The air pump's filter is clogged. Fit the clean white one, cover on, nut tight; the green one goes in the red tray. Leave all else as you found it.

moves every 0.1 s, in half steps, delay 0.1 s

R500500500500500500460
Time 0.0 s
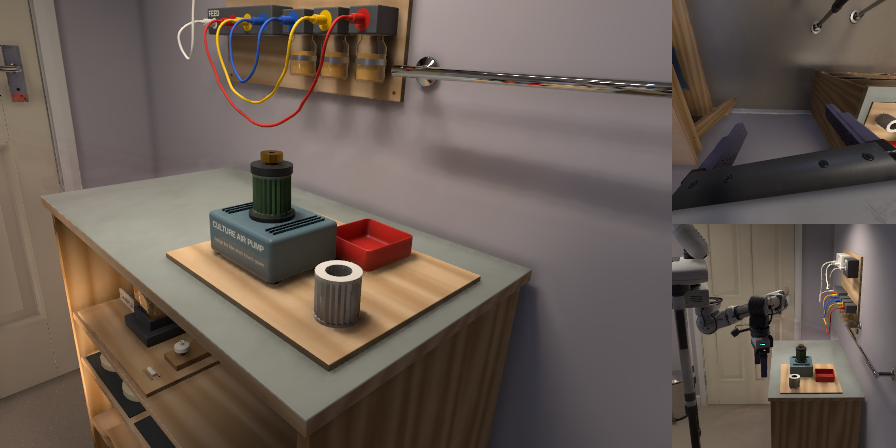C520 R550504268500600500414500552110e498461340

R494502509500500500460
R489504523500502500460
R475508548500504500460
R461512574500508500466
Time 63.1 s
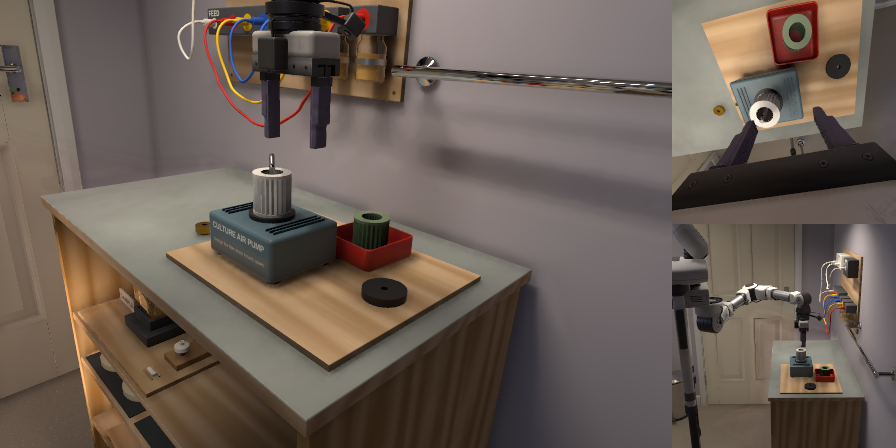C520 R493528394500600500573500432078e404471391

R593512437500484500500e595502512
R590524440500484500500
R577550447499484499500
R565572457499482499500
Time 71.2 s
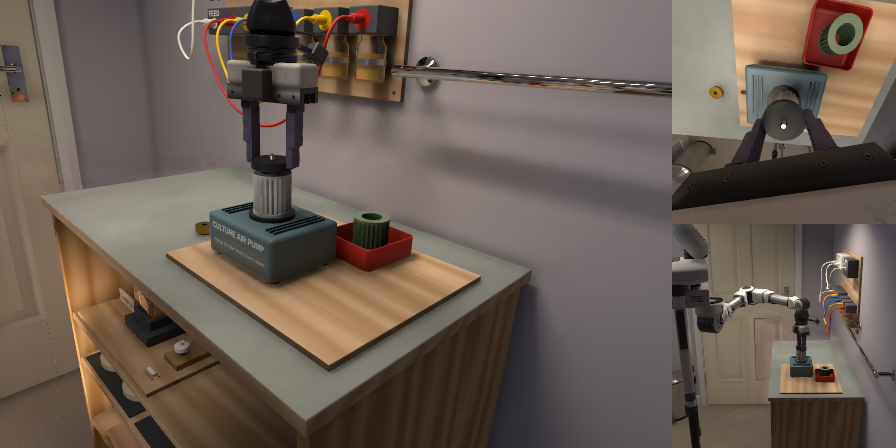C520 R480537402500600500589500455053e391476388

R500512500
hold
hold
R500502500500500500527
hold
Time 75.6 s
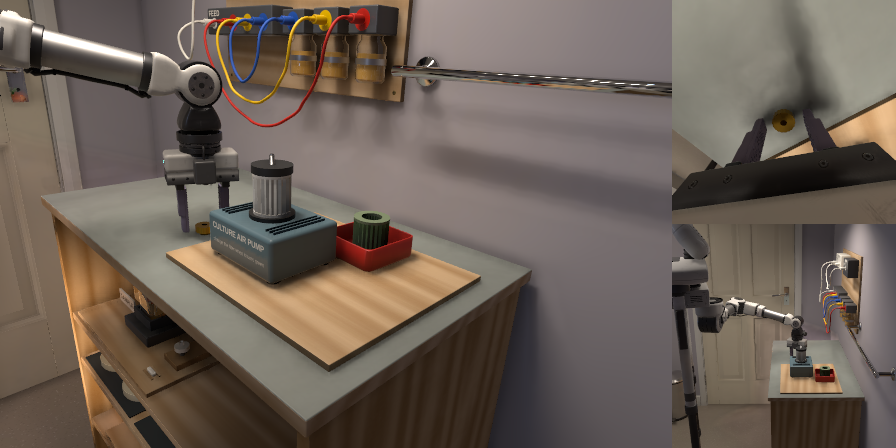C520 R449573430500600500592500540052e375494382

hold
R500500500500500500460
R500500500500500500460
R500500500500500500460
R500500500500500500460
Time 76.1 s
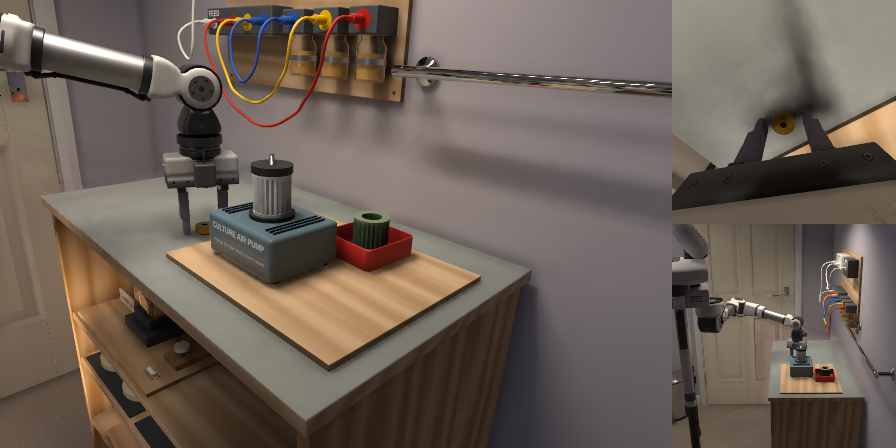C520 R449573430500600500592500539033e375494382

R500500500500500500467
hold
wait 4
R500486500
R500468500500498500500
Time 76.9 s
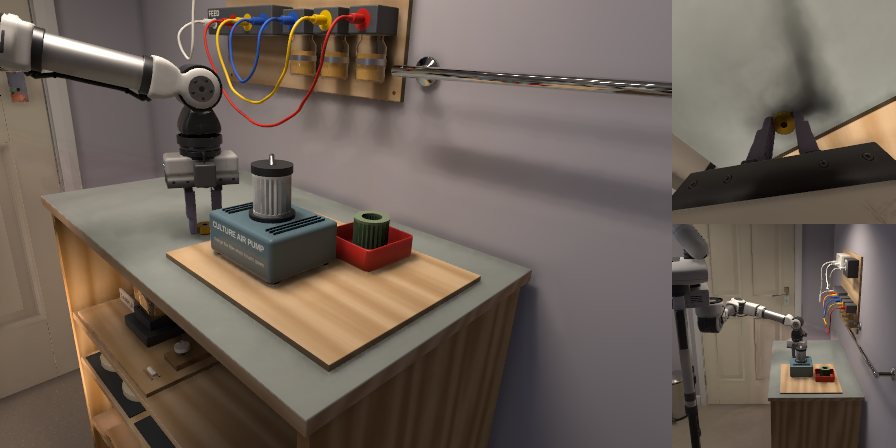C520 R449573430500600500592500539027e374494381

R500440500500490500500
R500416500500482500500
R500396500500474500500
R500390500500470500500
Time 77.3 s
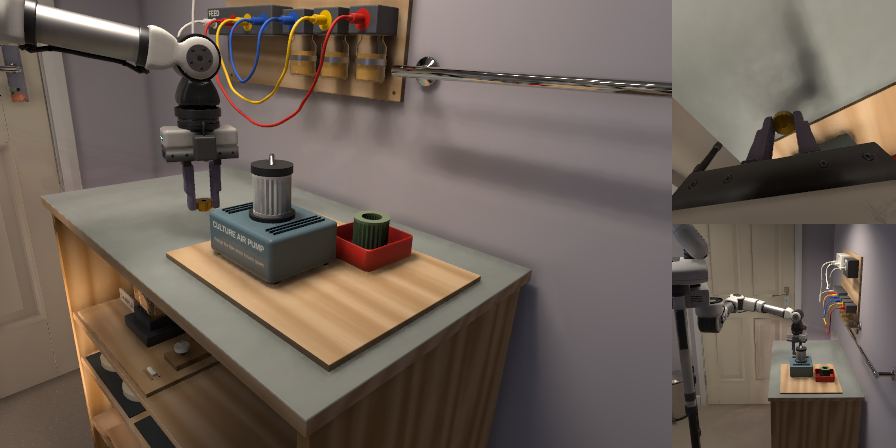C520 R449557430500600500587500549027e373486381

R504390496500468500500
R513392487500466500500
R532402473500462500500
R550418457500458500500e524454504
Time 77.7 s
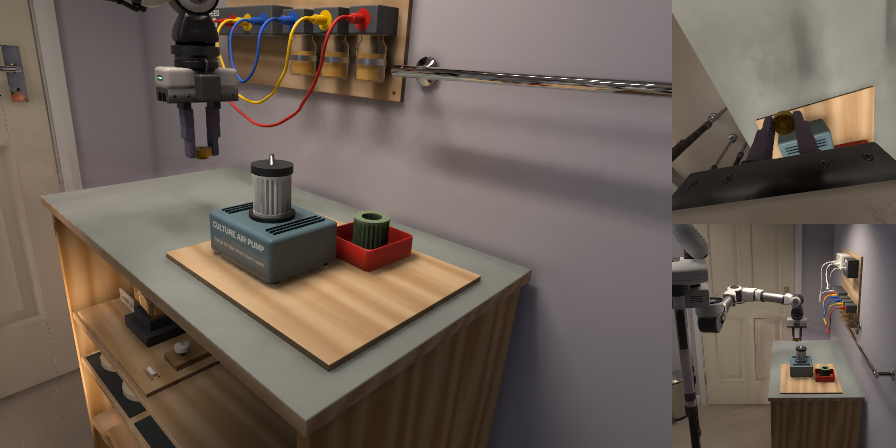C520 R451536427500600500572499569027e374474379

R567444443500460500500
R577468435500462500500
R583486430499466499500
R584496428499468499500
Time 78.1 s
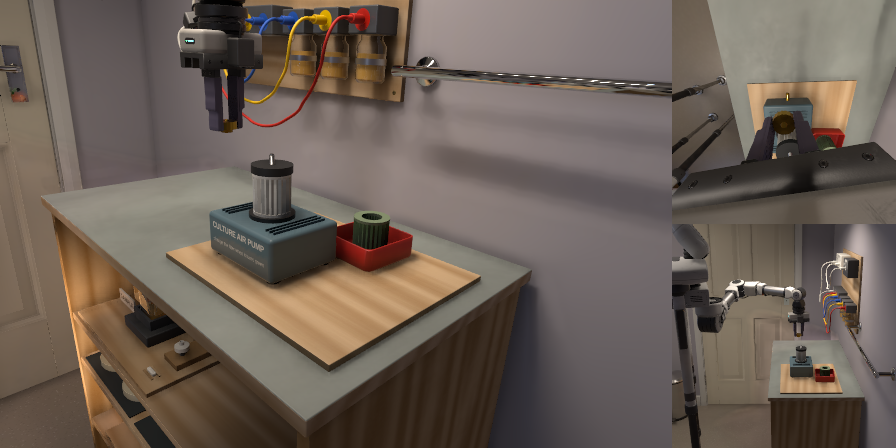C520 R466527415500600501552499586027e382467382

R576500434499472499500
R564502446500476500500
R543508464500482500500
R524514479500488500500
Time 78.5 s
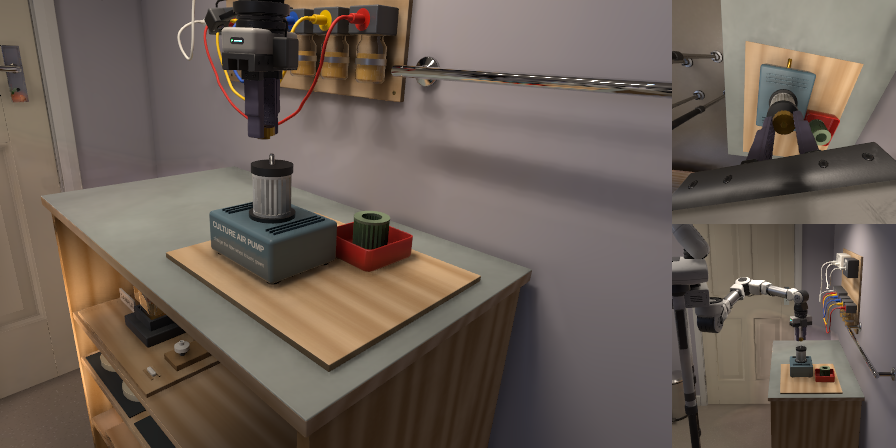C520 R479528403500600501536499593027e391464385

R507512493
R501504499499498499500
hold
hold
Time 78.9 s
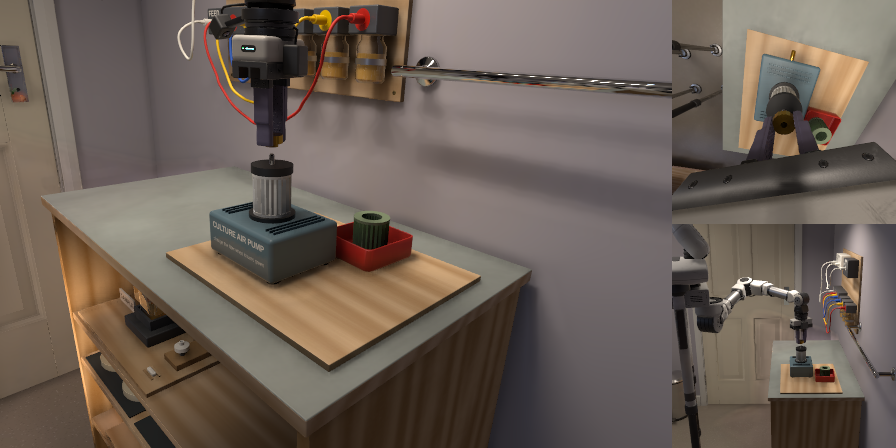C520 R480530402500600500534500594027e391464385

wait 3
R500506500
R499514501
R500518500
R500518500
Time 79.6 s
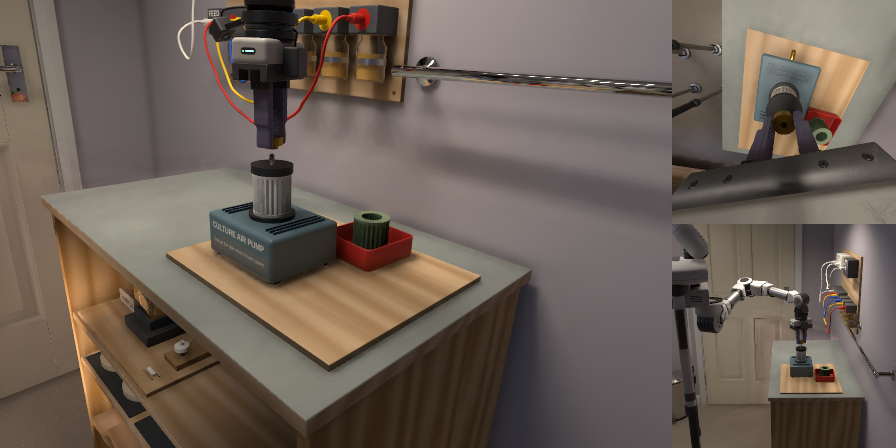C520 R480531403500600500534500594027e391465385

R500516500
R500516500
hold
hold
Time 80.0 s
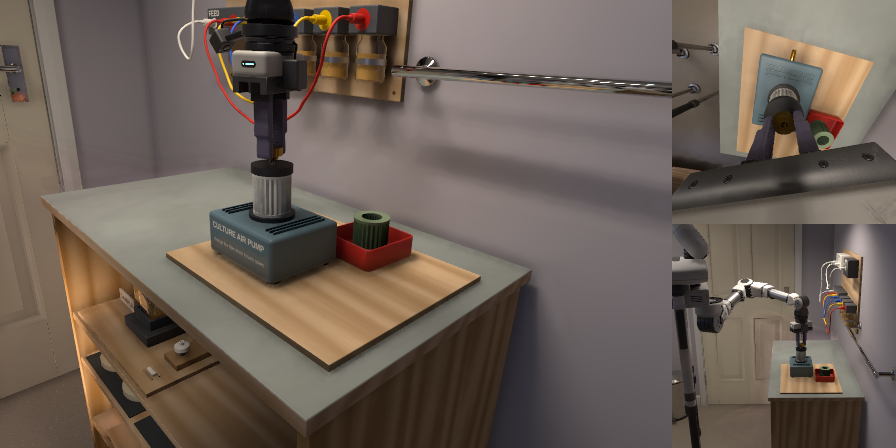C520 R480535402500600500534500594027e392466386

hold
R500502500501534501500e499516504
R500502500501570501500
R500502500500602500500
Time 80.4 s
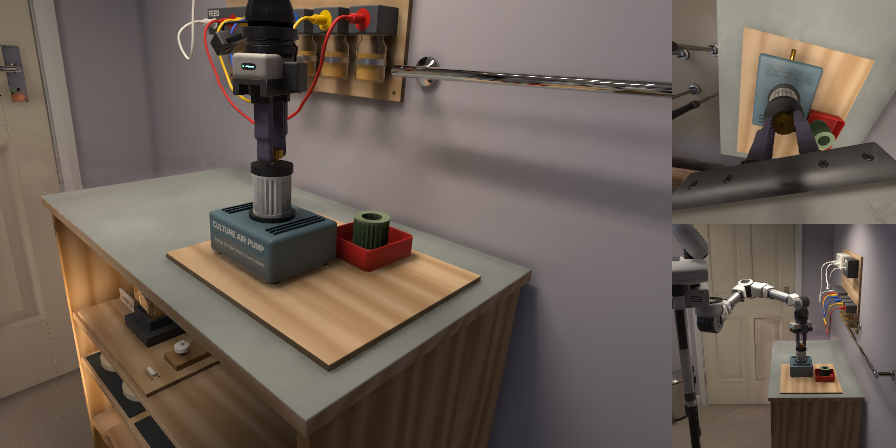C520 R480535403500600500547500588027e391469386

R500502500500618500500
R500502500500626500500
R500502500500628500500
R500502500500628500500
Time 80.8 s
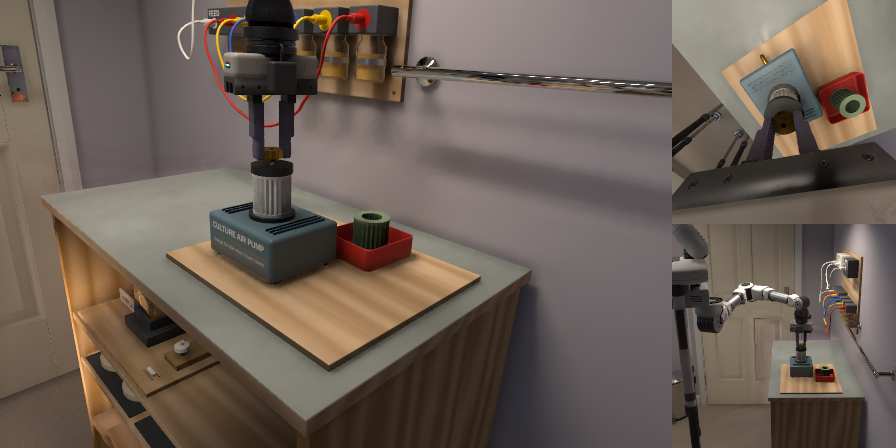C520 R480535403500600500596500527027e391473387

R500502500500628500500
R500502500500628500500
R500502500500628500500e499528504
R500502500500628500500
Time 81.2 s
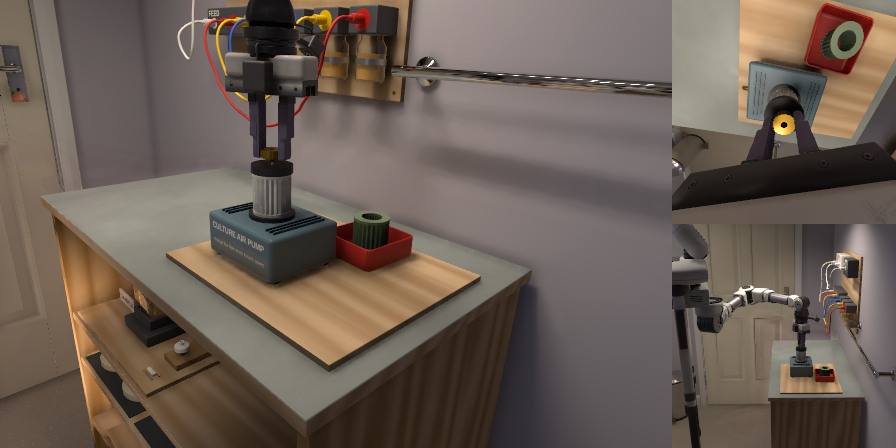C520 R480535403500600500582500443027e391477388

R500502500500628500500
R500502500500628500500
R499502501500626500500
R499502501500626500500
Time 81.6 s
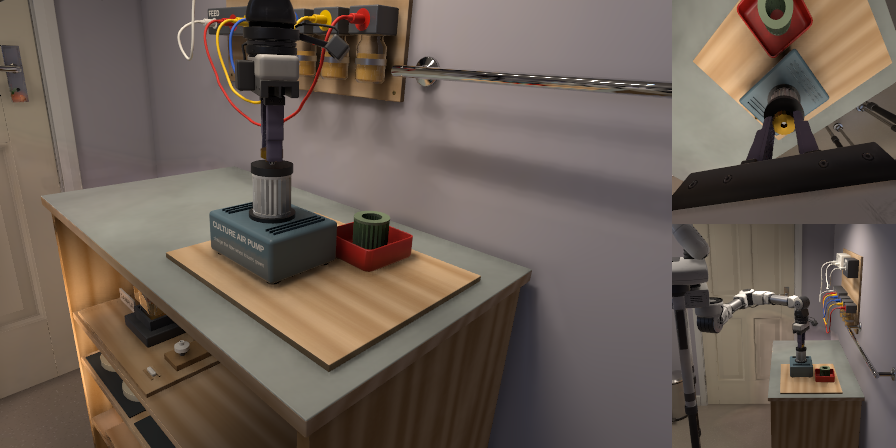C520 R480535403500600500508500400027e391481389

R499502501500628500500
R500502500500628500500
R500502500500628500500
R500502500500628500500e499518501
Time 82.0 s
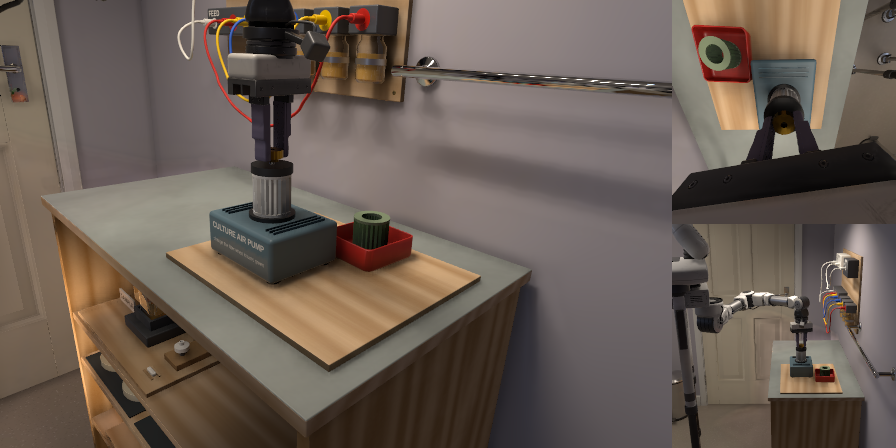C520 R480535402500600500428500431027e391484389

R499502501500628500500
R499502501500626500500
R499502501500626500500
R500502500500628500500
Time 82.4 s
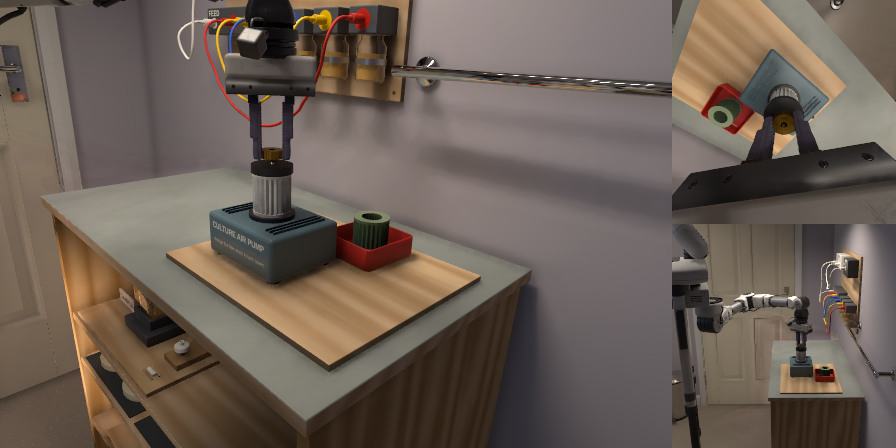C520 R480535402500600500401500511027e391486389

R500502500500626500500
R500502500500612500500e501516501
R500502500500592500517
R500502500500556500500
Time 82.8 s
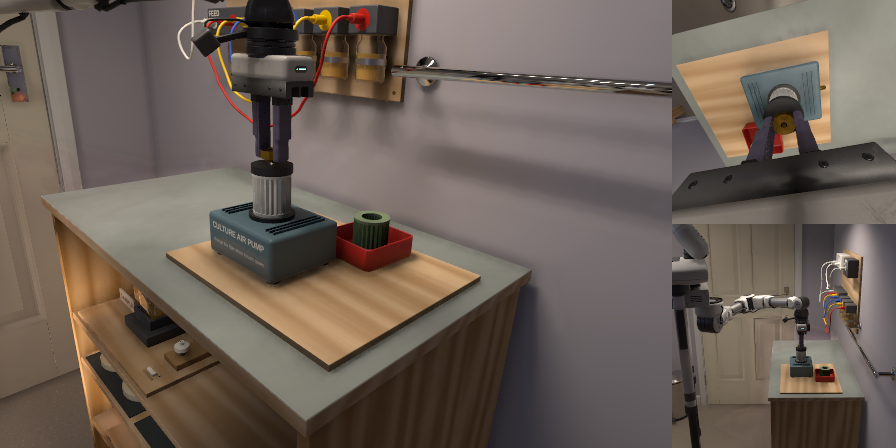C520 R480535402500600500440500580027e391489389

R500502500500524500500
hold
hold
hold
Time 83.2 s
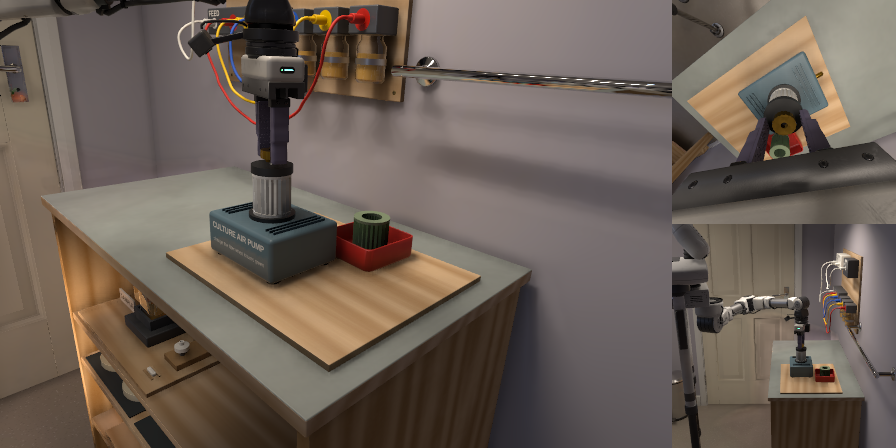C520 R480535402500600500455500589044e391489389

R499500501500494500500
R499500501500466500500
R500500500500430500500
R500500500500400500500
R500500500500382500500
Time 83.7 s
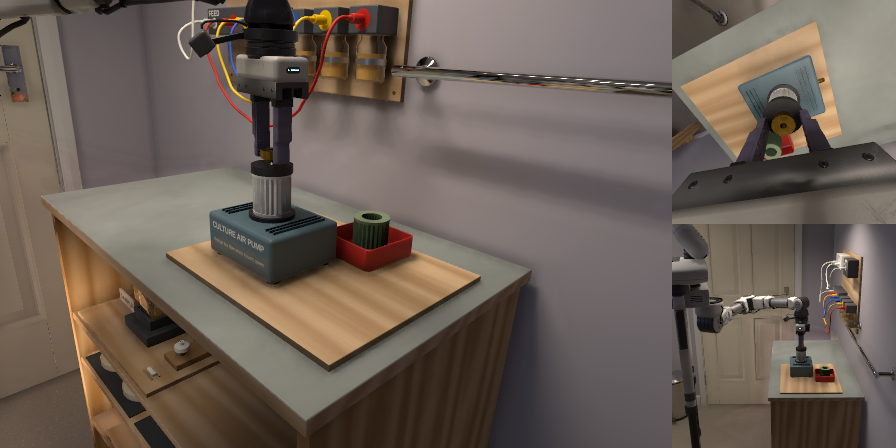C520 R480535403500600500430500571044e391488389

R500500500500374500500
R500500500500372500500
R500498500500372500500e500496500
R500500500500372500500
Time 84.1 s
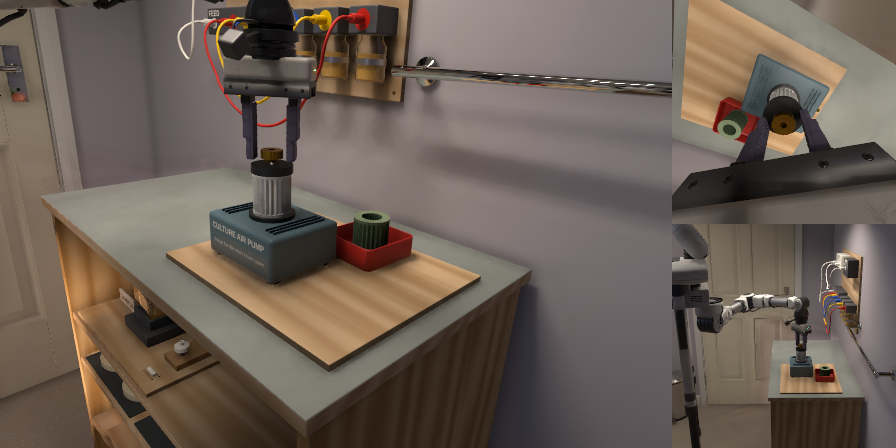C520 R480535403500600500400500493044e391486389

R500500500500372500500
R500500500500372500500
R500500500500372500500
R500500500501372499500
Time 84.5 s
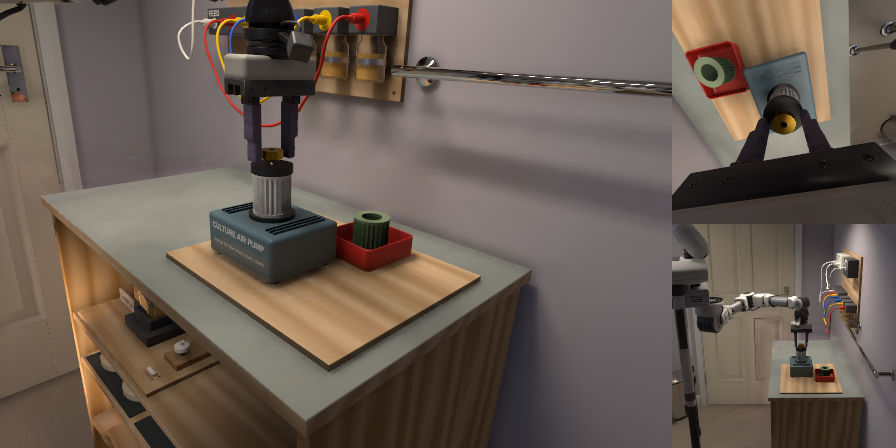C520 R480535403500600500443500418044e391483389

R500500500501372499500
R500500500499372499500
R500500500499374499500
R500500500500374500500
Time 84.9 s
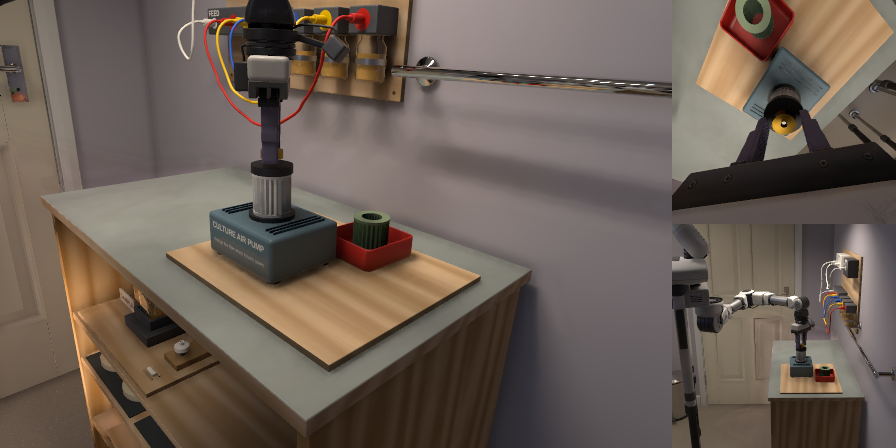C520 R480535403500600500528500404044e391480388

R500500500500372500500
R501500499500372500500e500484497
R500500500500372500500
R500500500500372500500
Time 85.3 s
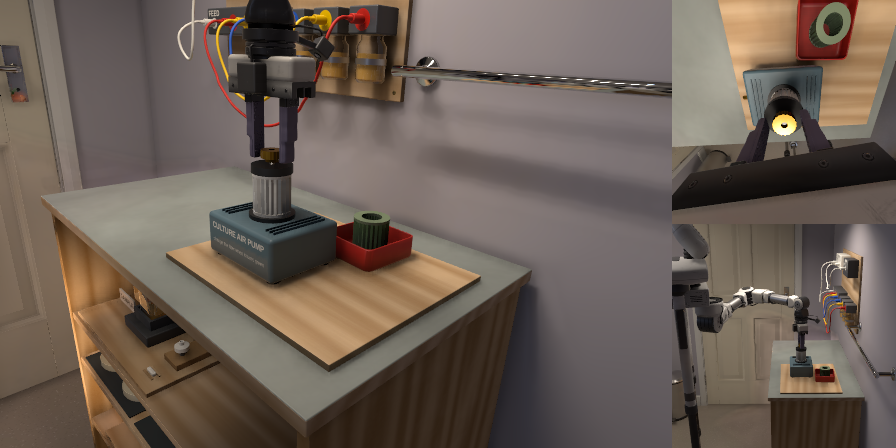C520 R480535403500600500592500460044e391476388

R500498500500372500500
R500498500500372500500e503482497
R500500500500372500500
R500502500500374500500
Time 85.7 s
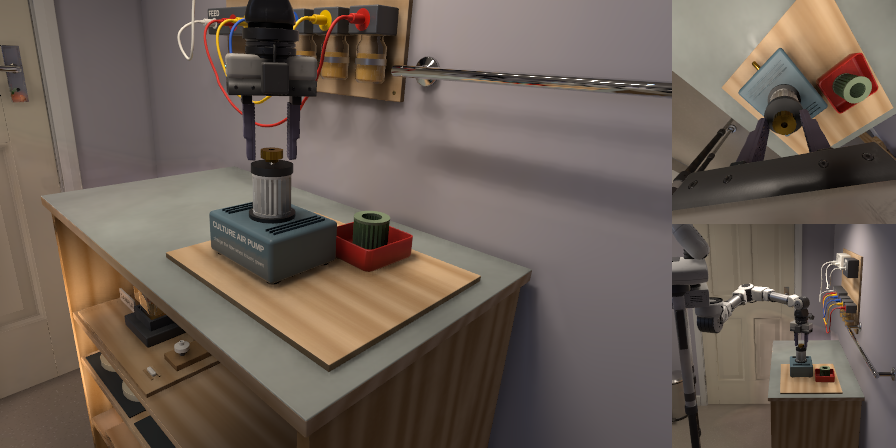C520 R480535403500600500589500546044e391472387

R500500500500388500500
R500500500500406500460
R500500500500444500460
R500500500500476500460
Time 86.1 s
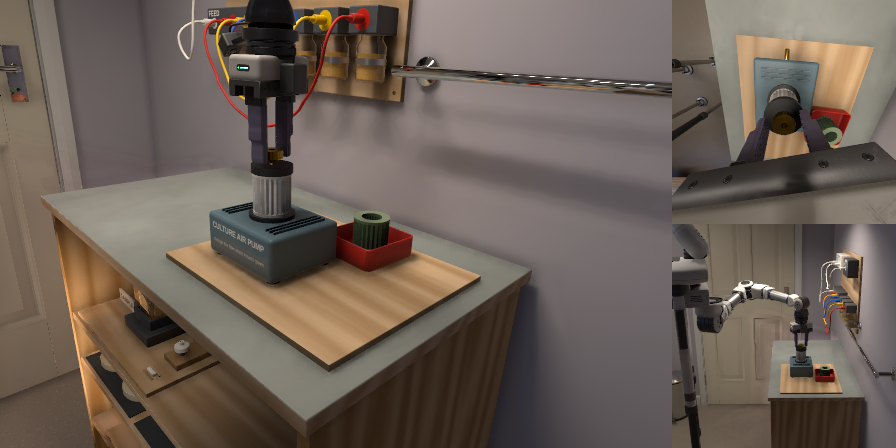C520 R480535403500600500535500594044e391468386

hold
R500500500500500500463
hold
hold
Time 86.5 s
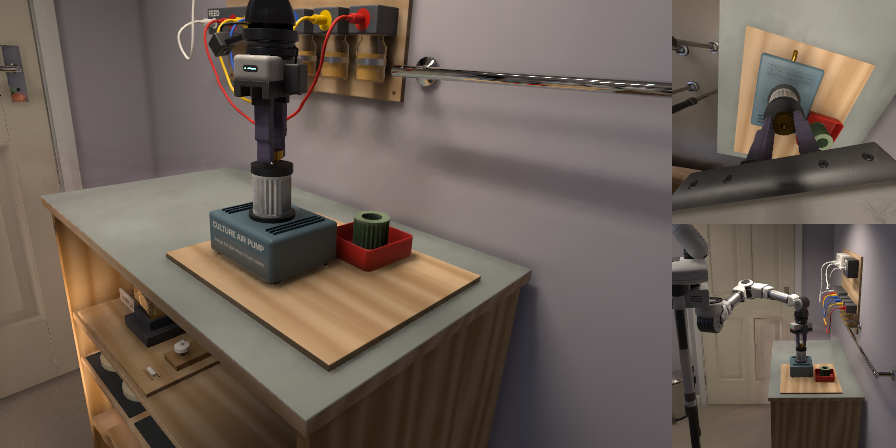C520 R480535403500600500531500595027e391467386

hold
R500500500500536500500
R500500500500572500500
R500500500500602500500
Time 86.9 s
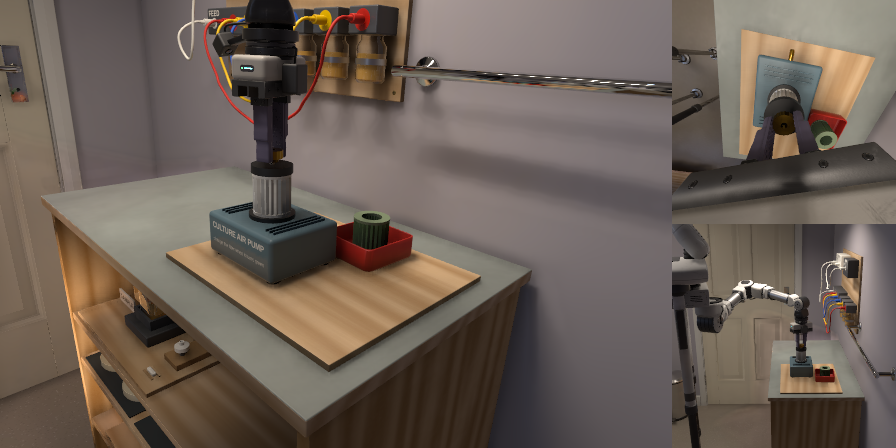C520 R480535403500600500552500585027e391469386

R500500500500616500500e499530507
R500500500500626500500
R500500500500628500500
R500500500500628500500
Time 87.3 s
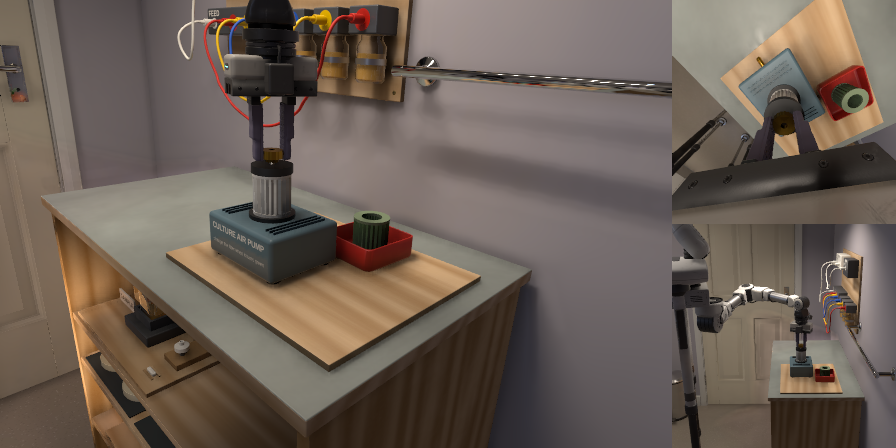C520 R480535403500600500598500518027e391474387

R500500500500628500500
R500500500500628500500
R499500499500628500500
R499500499500628500500e497524503
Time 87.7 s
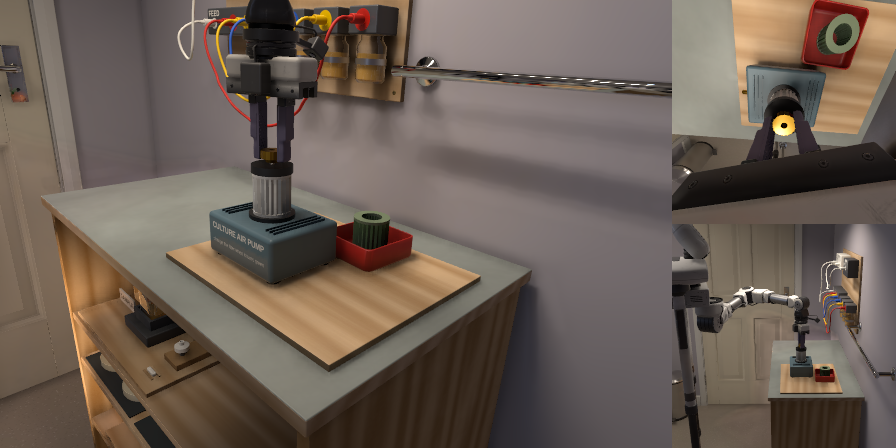C520 R480535403500600500576500435027e391478388

R499500499500628500500
R499500499500628500500
R497500500500628500500
R499500501500628500500
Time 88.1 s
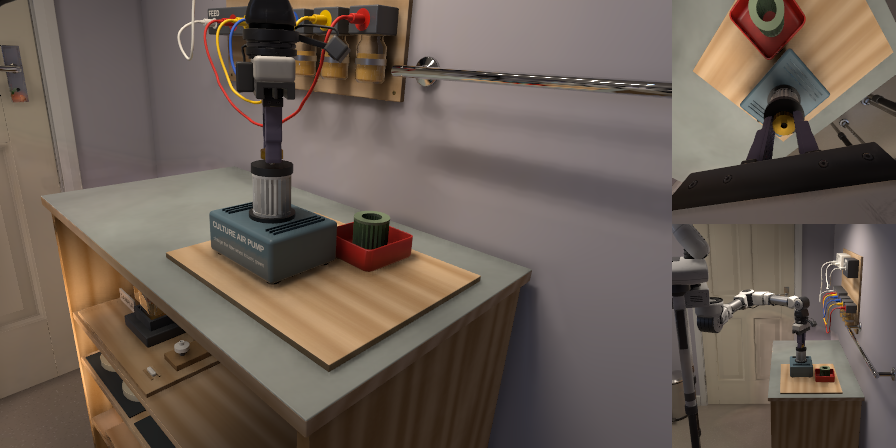C520 R480535402500600500498500400027e391482389

R499500501501628501500
R499500501500628500500
R499500501500628500500e499518501
R499500501500628500500
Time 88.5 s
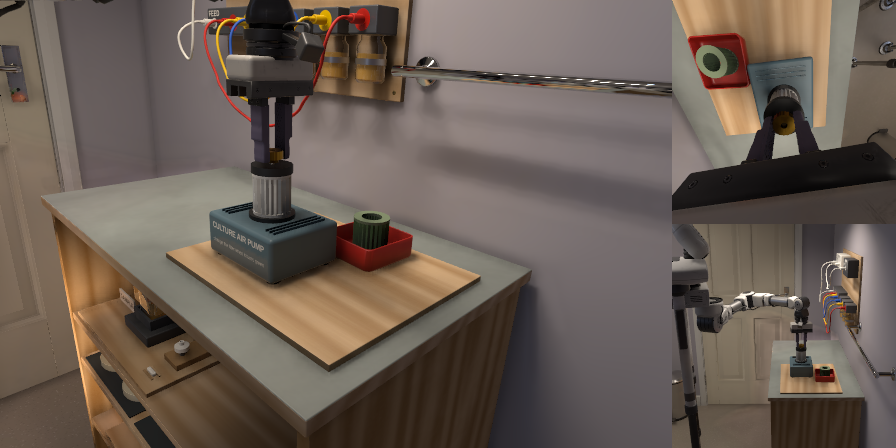C520 R480535402500600500421500438027e391485389

R499500501500628500500
R499500501501628499500
R499500501500628500500
R499500501500628500500
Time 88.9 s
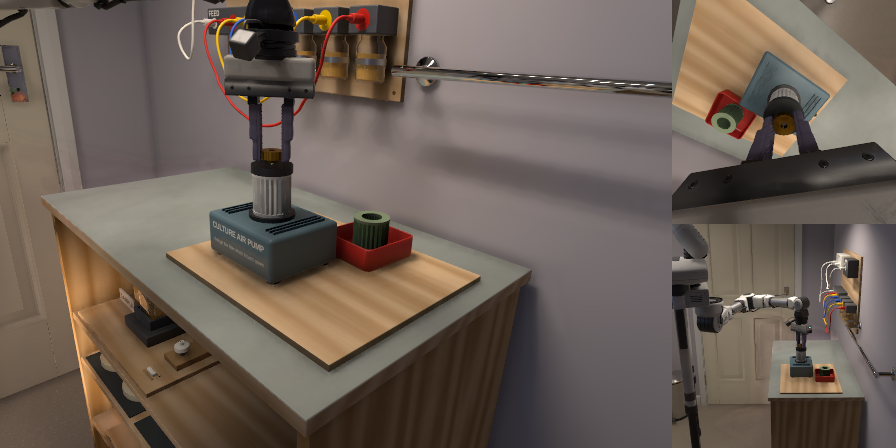C520 R480535402500600500402500522027e391487389

R500500503500626500500e501516501
R500500503500614500500
R501500501500594500517
R501500501500556500500
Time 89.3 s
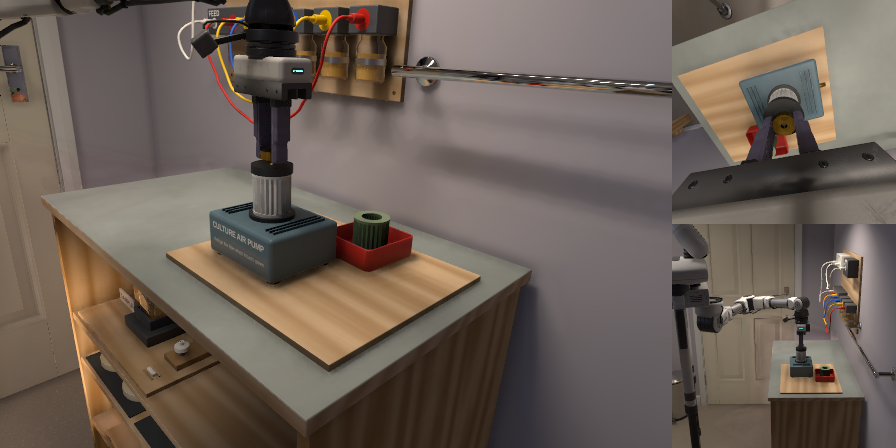C520 R480535402500600500446500584027e391489389

hold
R500500500500504500500
R500500500
hold
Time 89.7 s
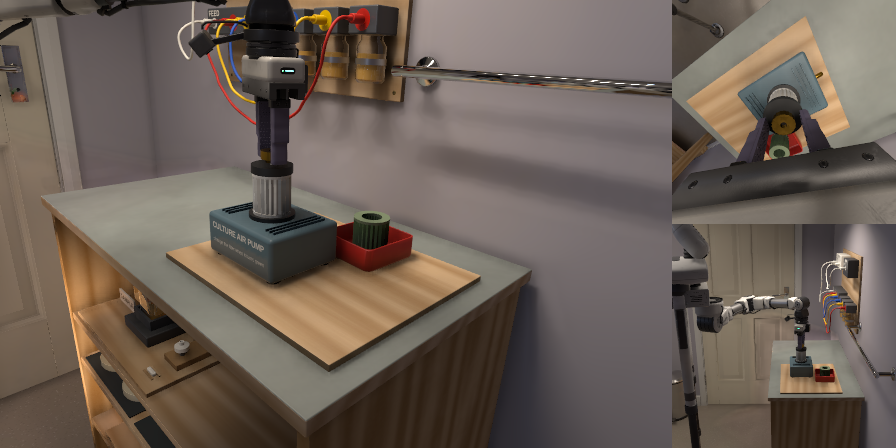C520 R480535403500600500455500589044e391489389

R500500500500494500500
R500500500500466500500
R500500500500430500500
R500500500500400500500
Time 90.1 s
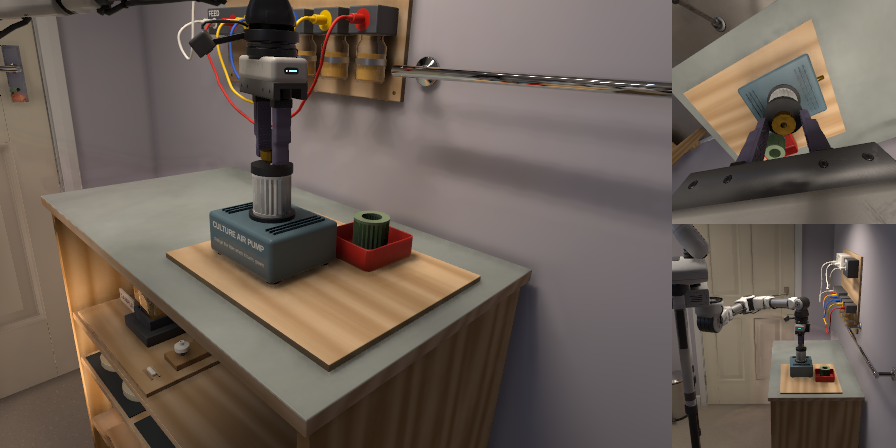C520 R480535403500600500436500577044e391488389

R500500500501382499500
R500500500501374499500
R500500500500372500500
R500500500499372499500e503496500
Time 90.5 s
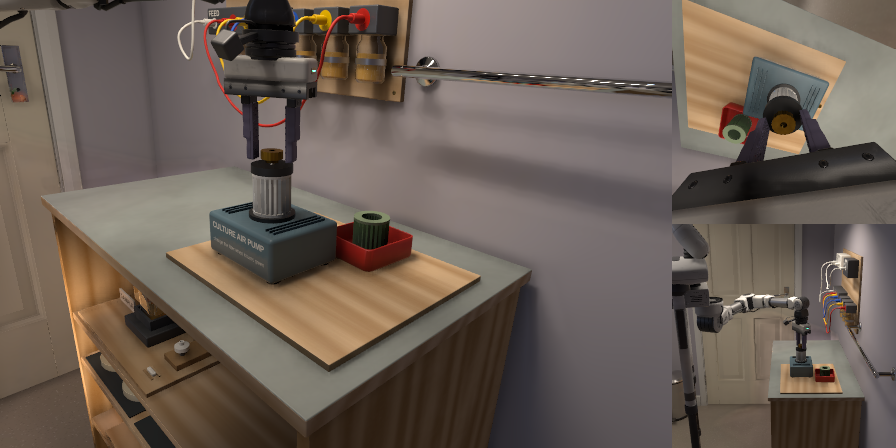C520 R480535403500600500400500504044e391486389

R500500500499372499500
R499500499500372500500
R500500500500372500500
R500500500500372500500
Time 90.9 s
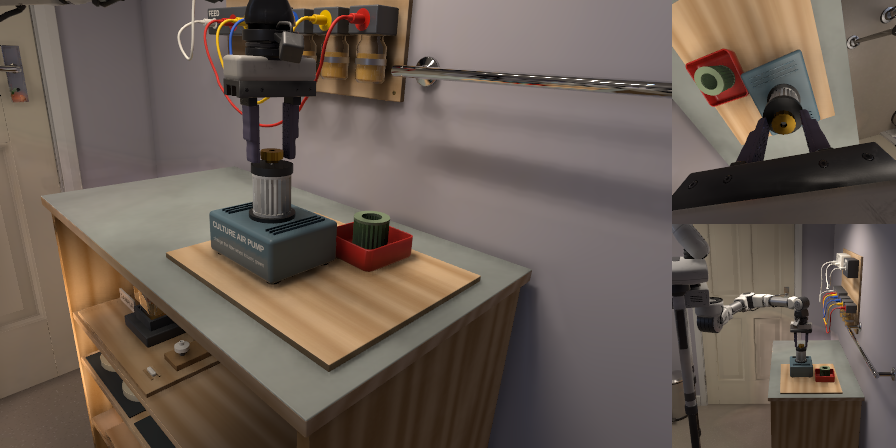C520 R480535403500600500434500425044e391484389

R500500500500372500500
R500500500500372500500
R500500500500372500500
R500500500501372499500e501490499
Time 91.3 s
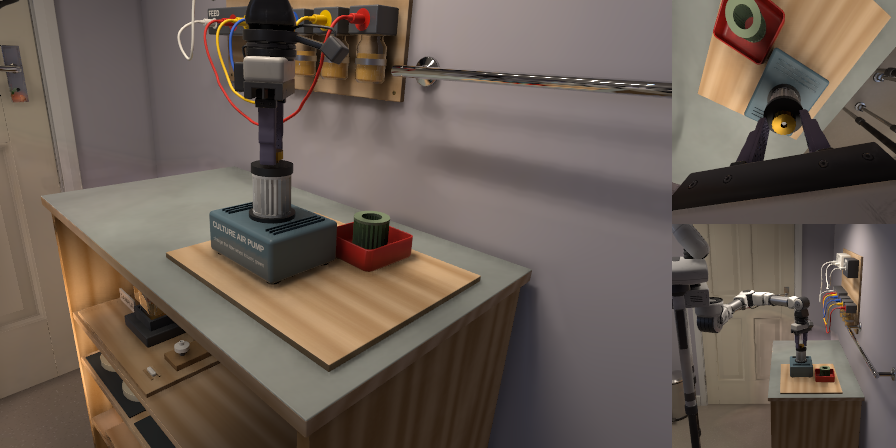C520 R480535403500600500517500401044e391481389

R500500500501374499500
R500500500500374500500
R500500500499372499500
R500500500500372500500
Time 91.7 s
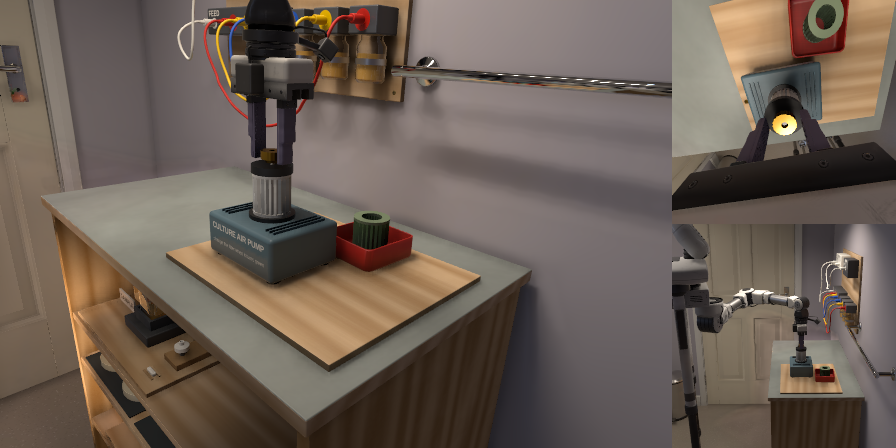C520 R480535403500600500587500450044e391478388

R500500500500372500500
R500498500500372500500
R500498500500372500500e499480496
R500500500500372500500
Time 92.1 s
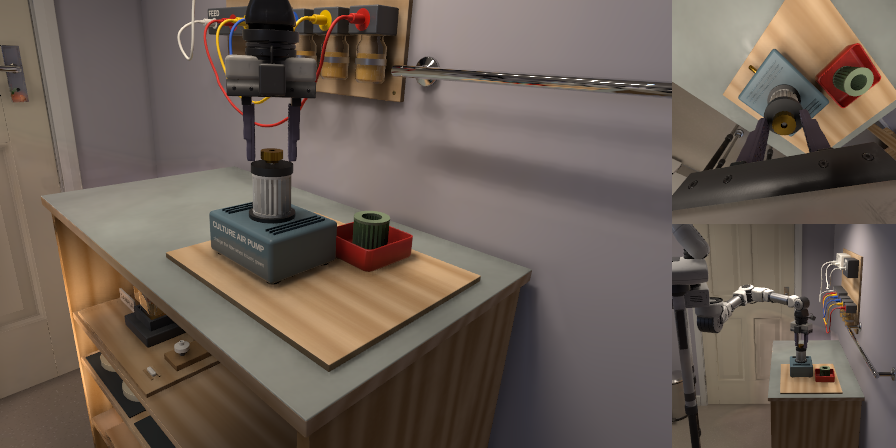C520 R480535403500600500593500536044e391473387

R500502500500374500500
R500500500500386500500
R500500500500406500460
R500500500500444500460
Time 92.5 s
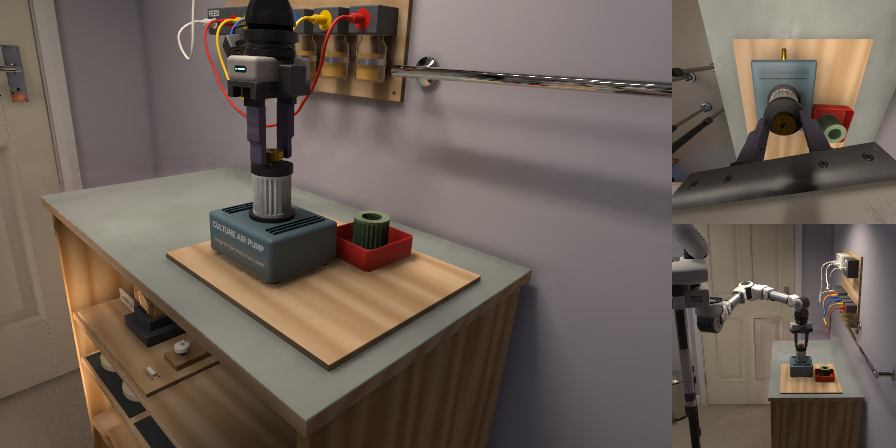C520 R480535403500600500541500591044e391469386

R500500500500478500460
R500500500500496500460
R500500500500500500472
hold
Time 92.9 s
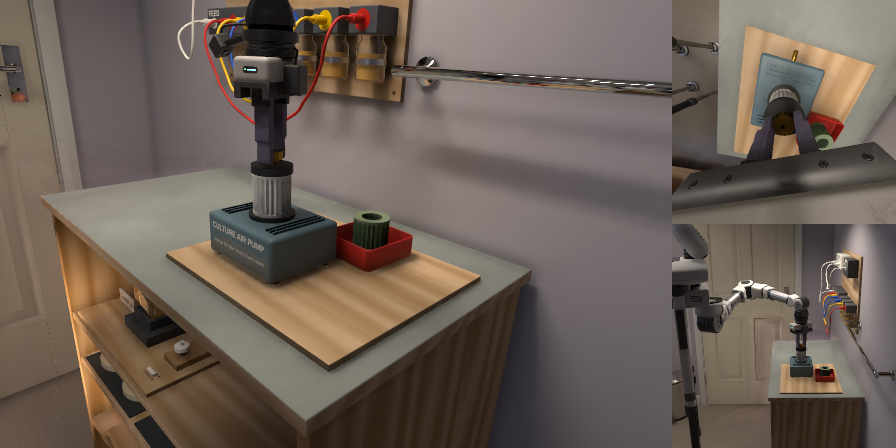C520 R480535403500600500531500595027e391468386

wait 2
R500500500500536500500e497514503
R500500500500572500500
R500500500500602500500
R500500500500618500500
